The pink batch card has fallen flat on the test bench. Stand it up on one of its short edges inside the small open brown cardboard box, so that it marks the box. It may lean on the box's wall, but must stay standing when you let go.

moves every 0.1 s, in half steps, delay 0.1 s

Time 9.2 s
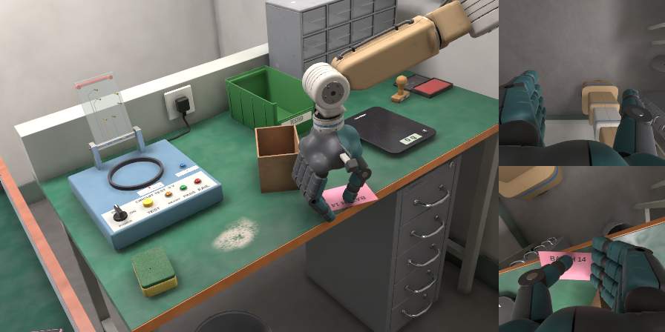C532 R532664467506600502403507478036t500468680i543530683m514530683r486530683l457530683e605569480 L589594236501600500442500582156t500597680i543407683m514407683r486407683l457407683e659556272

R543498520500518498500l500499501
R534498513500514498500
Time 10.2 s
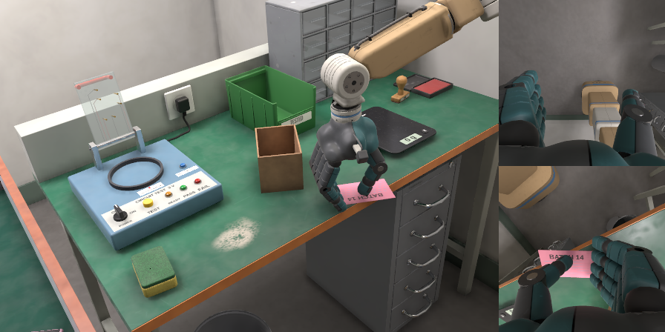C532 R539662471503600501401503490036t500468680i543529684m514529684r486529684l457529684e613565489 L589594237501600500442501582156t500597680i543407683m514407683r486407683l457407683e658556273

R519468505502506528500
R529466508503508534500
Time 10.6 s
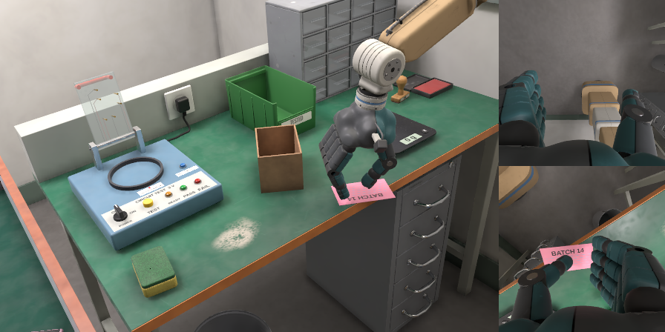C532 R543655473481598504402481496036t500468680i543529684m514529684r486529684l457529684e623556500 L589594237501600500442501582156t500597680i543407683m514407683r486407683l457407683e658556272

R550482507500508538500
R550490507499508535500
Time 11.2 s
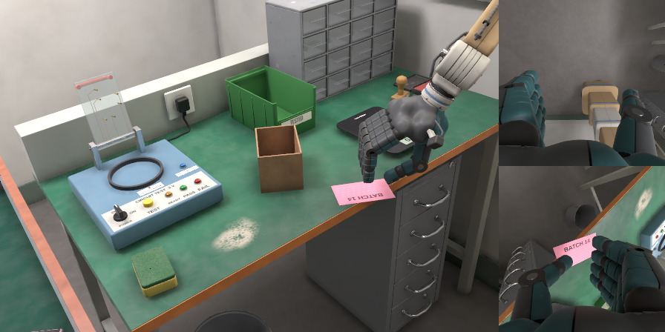C532 R558652474445583505417445504036t500468680i543529684m514529684r486529684l457529684e649549509 L589594237501600500443501582156t500597680i543407683m514407683r486407683l457407683e658555273

R544526510500504528500
R540532508500504526500
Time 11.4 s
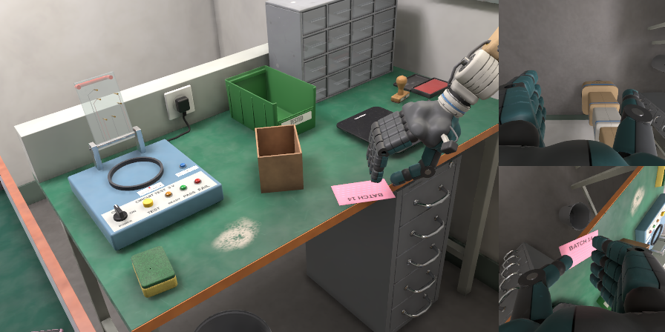C532 R563655476437577506423437506036t500468680i543529684m514529684r486529684l457529684e660554507 L589594237501600500442500582156t500597680i543407683m514407683r486407683l457407683e658555273

R533540505499504522500
R525544502498504516500
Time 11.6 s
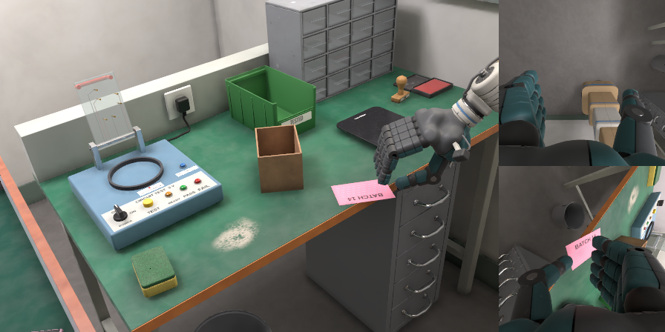C532 R566659476430571507429430507036t500468680i543529684m514529684r486529684l457529684e670559502 L589594237501600500442500582156t500597680i543407683m514407683r486407683l457407683e658555273

R514542502499502510500
R506538501
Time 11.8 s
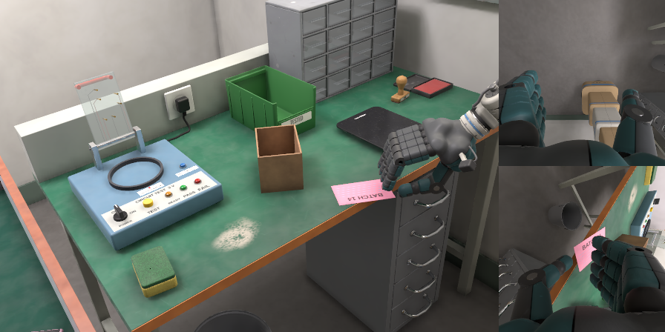C532 R568664476427568507433426508036t500468680i543529684m514529684r486529684l457529684e676564496 L589594237501600500442501582156t500597680i543407683m514407683r486407683l457407683e658555273

R502522500
hold
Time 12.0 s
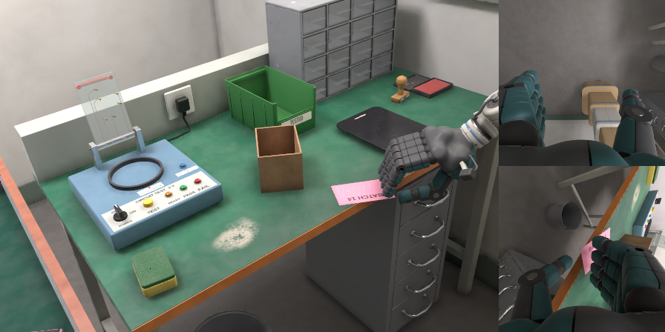C532 R568668476426567507434425508036t500468680i543529684m514529684r486529684l457529684e677568493 L589594237501600500442501582156t500597680i543407683m514407683r486407683l457407683e658555273

hold
R504496501
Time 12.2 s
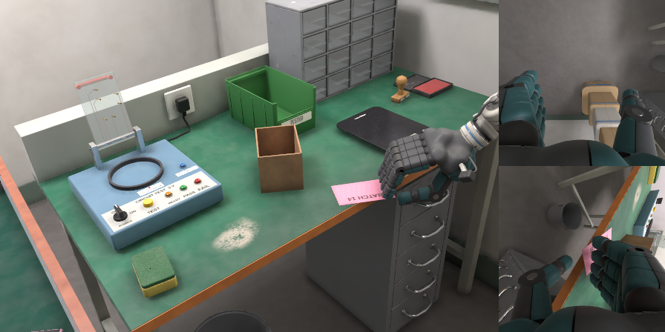C532 R568668476426567507434426508036t500468680i543529684m514529684r486529684l457529684e676569492 L589594237501600500443501582156t500597680i543407683m514407683r486407683l457407683e658555273

R502498500
R492498497
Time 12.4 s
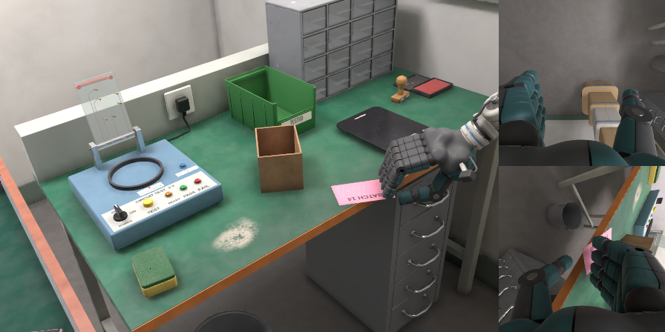C532 R569668476426567507434426508036t500468680i543529684m514529684r486529684l457529684e677569492 L589594237501600500442501582156t500597680i543407683m514407683r486407683l457407683e658555273

R483498494t500503500i500497500m500497500r500497500l500497500
R477500495t500505500i500495500m500495500r500495500l500495500
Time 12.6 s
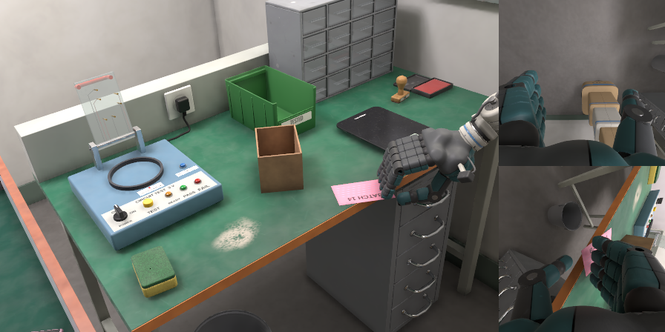C532 R567668476426567507434426508036t500468680i543529684m514529684r486529684l457529684e676569492 L589594237501600500442501582156t500597680i543407683m514407683r486407683l457407683e658555273

R477500495502500502500t500505500i500495500m500495500r500495500l500495500
R477496493t500505500i500495500m500495500r500495500l500495500
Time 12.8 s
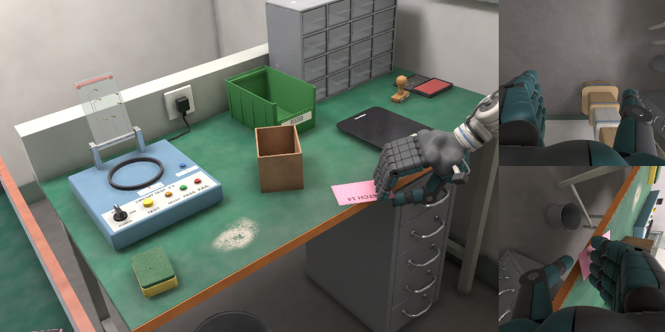C532 R564669476426567508434426508030t500470680i543526684m514526684r486526684l457526684e674570492 L589594237501600500442501582156t500597680i543407683m514407683r486407683l457407683e658555273

R479490493t500505500i500495500m500495500r500495500l500495500
R489476496502498502500t500505500i500495500m500495500r500495500l500495500
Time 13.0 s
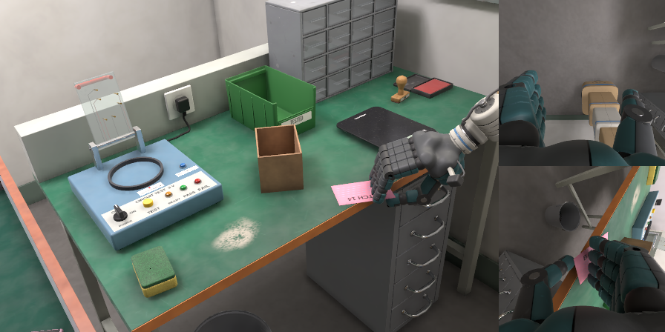C532 R561669475426566508434425507025t500473680i543523684m514523684r486523684l457523684e672572491 L589594237501600500442501582156t500597680i543407683m514407683r486407683l457407683e658555273

R502464498506496501500t500505500i500495500m500495500r500495500l500495500
R506460499508496499500t500505500i500495500m500495500r500495500l500495500
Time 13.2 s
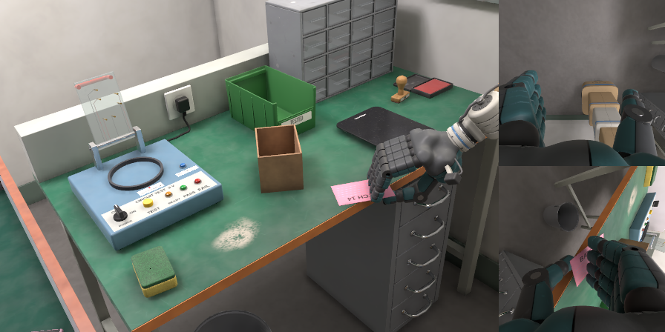C532 R560666474425566508434425506019t500475680i543520684m514520684r486520684l457520684e671571492 L589594237501600500442501582156t500597680i543407683m514407683r486407683l457407683e658555273

R504458497506494499500t500505500i500495500m500495500r500495500l500495500
R497458496506494499500t500505500i500495500m500495500r500495500l500495500
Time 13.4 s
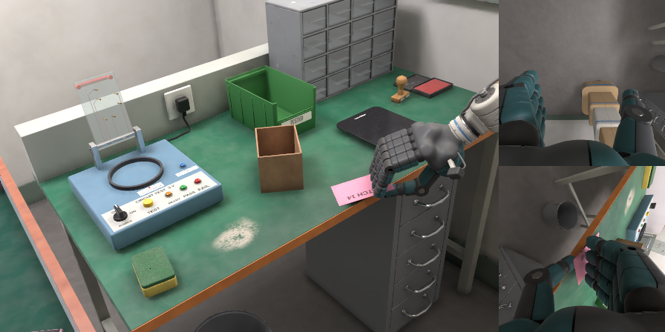C532 R561662474426566509434425502014t500478680i543518684m514518684r486518684l457518684e671568494 L589594237501600500442501582156t500597680i543407683m514407683r486407683l457407683e658555273

R495460497506494501500t500505500i500495500m500495500r500495500l500495500
R492460497506494501500t500505500i500495500m500495500r500495500l500495500
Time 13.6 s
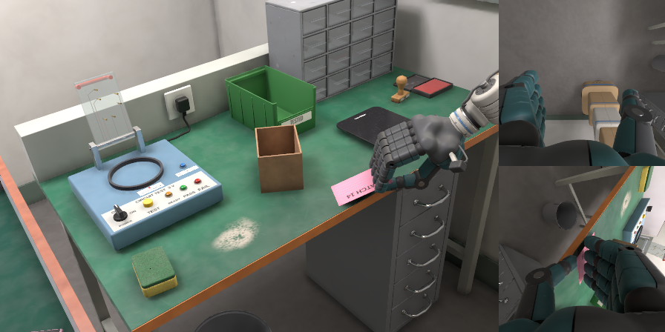C532 R560657474426566508433425499009t500480680i543515684m514515684r486515684l457515684e671565497 L589594237501600500442501582156t500597680i543407683m514407683r486407683l457407683e658555273

R490462497506494499500t500505500i500495500m500495500r500495500l500495500
R489466496506494499500t500505500i500495500m500495500r500495500l500495500
